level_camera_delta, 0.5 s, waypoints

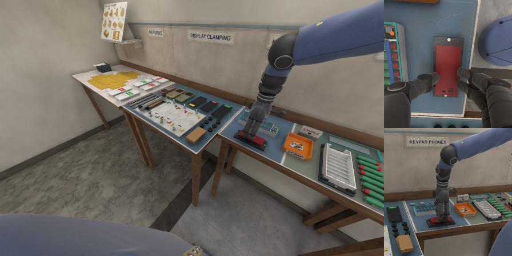R 284 422 454, -1 100 0, -64 -1 -77, 36, tips 0 -30 177, 15 28 178, -15 29 178. Camera 470, 0 65 76, 100 0 0

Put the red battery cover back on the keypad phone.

R499485498500500500499t500499500i500500500m500499500
